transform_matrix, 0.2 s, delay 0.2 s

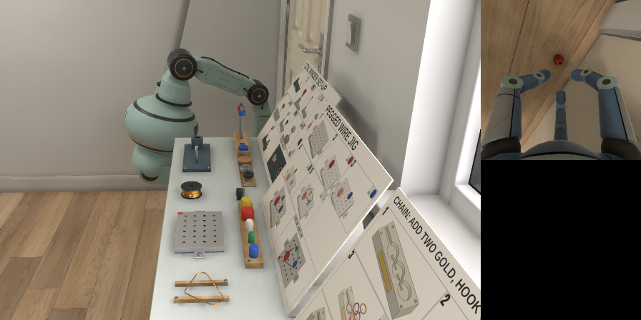R 402 113 123, 18 8 -98, 98 -1 18, 38, tips 0 -27 147, 23 13 146, -23 13 147. Base. Camera 81 -2188 1357, 7 91 -40, 100 -7 2
matrix: -0.001 0.983 0.184 0.402 0.997 -0.013 0.077 0.113 0.078 0.183 -0.980 0.123; gripper: 0.038; thumb: 0.000 -0.027 0.147; index: 0.023 0.013 0.146; middle: -0.023 0.013 0.147
base: 0.000 0.000 0.000

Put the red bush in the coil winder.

matrix: -0.001 0.983 0.184 0.405 0.997 -0.013 0.077 0.114 0.078 0.183 -0.980 0.100; middle: -0.023 0.014 0.146
